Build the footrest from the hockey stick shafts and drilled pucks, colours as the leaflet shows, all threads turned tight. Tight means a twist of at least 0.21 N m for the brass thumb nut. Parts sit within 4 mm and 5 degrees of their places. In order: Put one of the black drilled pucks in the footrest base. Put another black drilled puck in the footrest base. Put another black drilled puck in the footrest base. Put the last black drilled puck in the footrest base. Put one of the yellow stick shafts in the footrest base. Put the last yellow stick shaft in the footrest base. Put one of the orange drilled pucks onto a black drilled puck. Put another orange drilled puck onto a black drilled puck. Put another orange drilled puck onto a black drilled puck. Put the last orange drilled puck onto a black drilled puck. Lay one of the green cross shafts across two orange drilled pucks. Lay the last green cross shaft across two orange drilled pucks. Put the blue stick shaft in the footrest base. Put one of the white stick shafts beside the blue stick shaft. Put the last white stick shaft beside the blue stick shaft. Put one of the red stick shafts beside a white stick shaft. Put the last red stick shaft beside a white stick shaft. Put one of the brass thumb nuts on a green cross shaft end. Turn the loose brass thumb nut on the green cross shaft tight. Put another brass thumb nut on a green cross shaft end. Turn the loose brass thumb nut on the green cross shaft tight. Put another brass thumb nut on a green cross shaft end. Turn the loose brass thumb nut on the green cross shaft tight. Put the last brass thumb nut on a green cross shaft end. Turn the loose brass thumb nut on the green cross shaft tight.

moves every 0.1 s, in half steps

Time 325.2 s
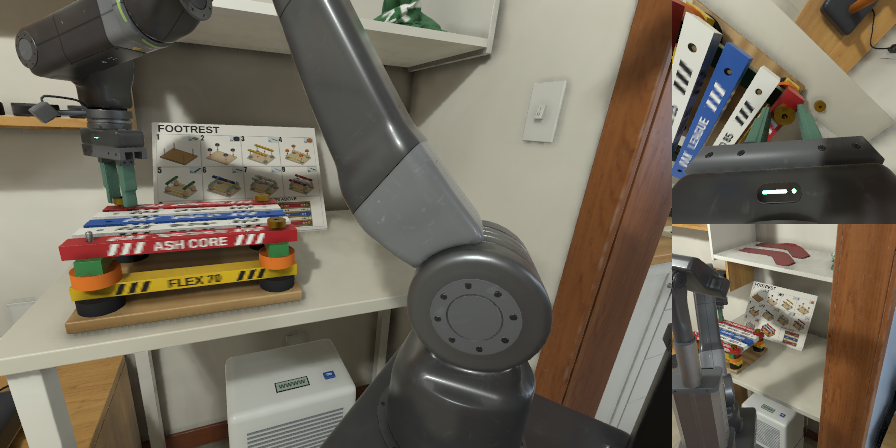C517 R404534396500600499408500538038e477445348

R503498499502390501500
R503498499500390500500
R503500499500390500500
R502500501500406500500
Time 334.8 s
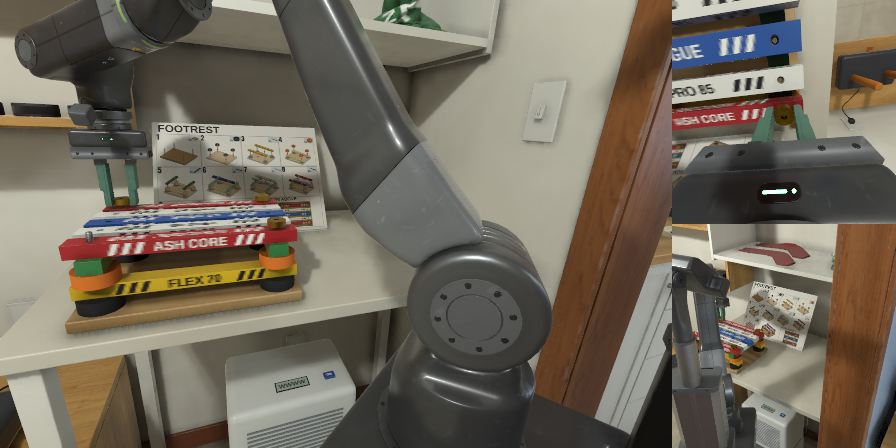C517 R404535396500600500402500480027e477445348

R503500499500612500500
R504500500500610500500
R504500500500610500500
R504500500500612500500
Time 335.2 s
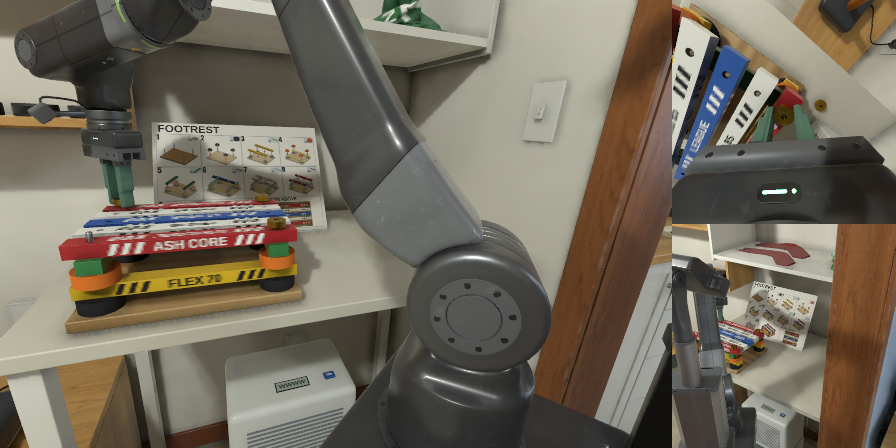C517 R404535396500600500420500560027e477445348

R504500500500612500500
R505500498500610500500
R505500498500610500500
R507500499500610500500
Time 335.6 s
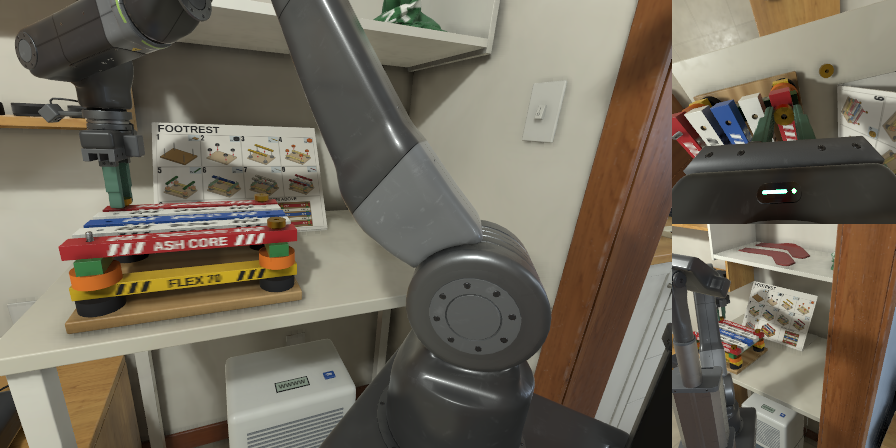C517 R403535396500600500492500600027e477445348

R507500499500612500500
R506500496500612500500
R506500496500610500500
R506500496498610499500
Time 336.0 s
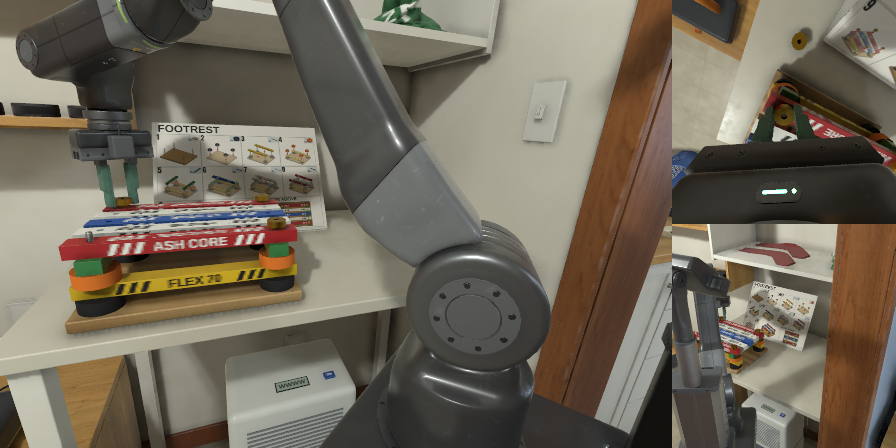C517 R404535396499600501569500572027e478445348

R506500496498610499500
R506500496498610499500
R504500495498612499500
R504500495498612499500
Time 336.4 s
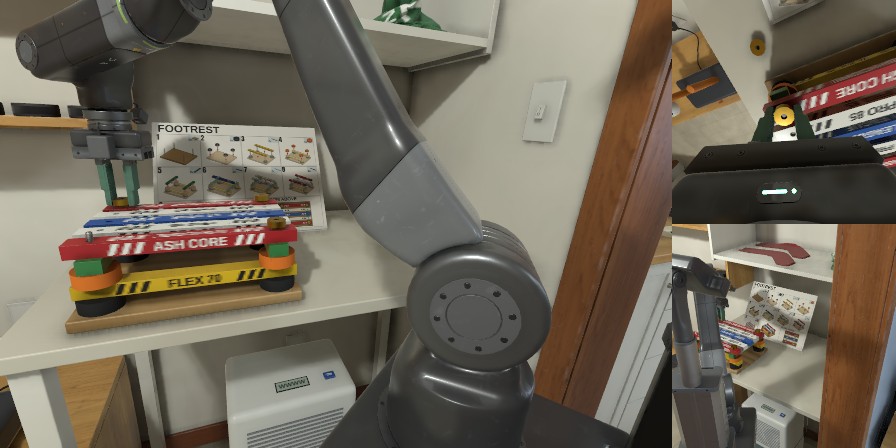C517 R404535397500600501600500495027e477445348

R504500495497610501500
R502500494499610502500
R502500494500610500500
R502500494500610500500
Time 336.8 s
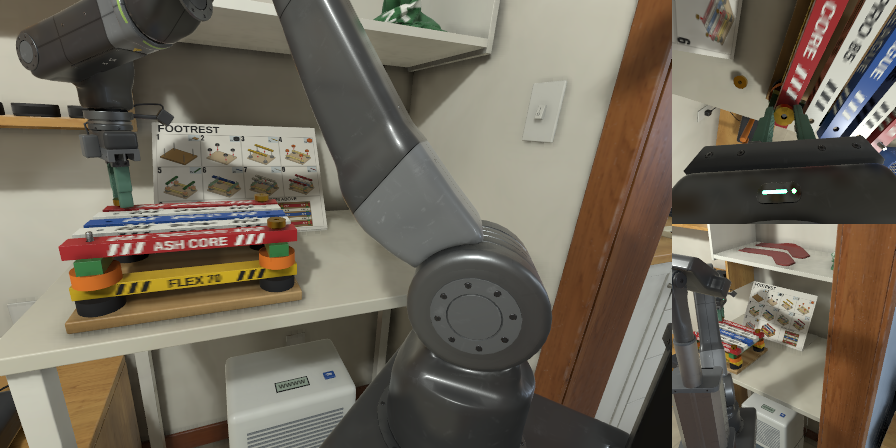C517 R404535396500600500563500422027e477445348

R502500496499612502500
R502500496499610502500
R502500496500580500500
R502498496500536500500
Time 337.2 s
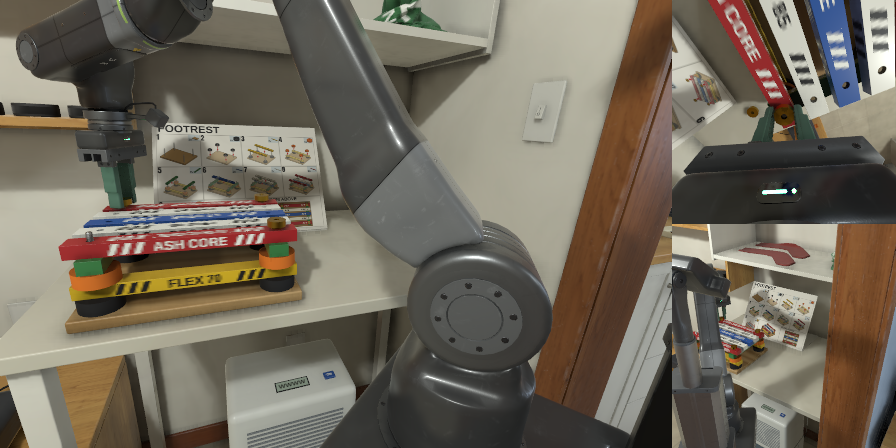C517 R404535396500600500493500400027e477445348

hold
hold
R502498496500500500511
hold
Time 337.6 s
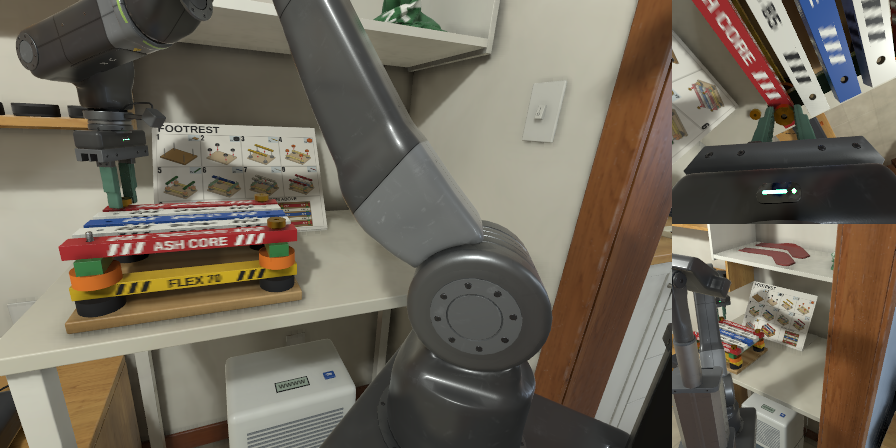C517 R404535396500600500488500401027e477445348

hold
hold
R500500500500488500500
R502500501500448500500
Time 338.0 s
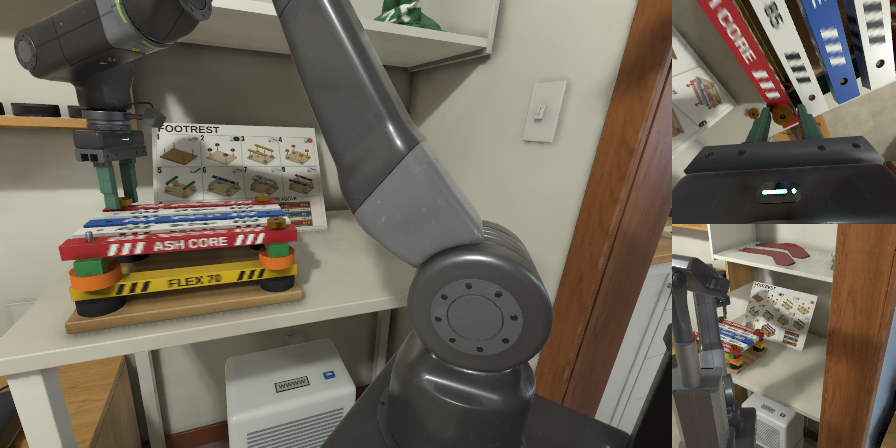C517 R404535396500600500497500400038e477445348

R502498501500408500500
R503498499500392500500
R503498499500390500500
R503498499500388500500
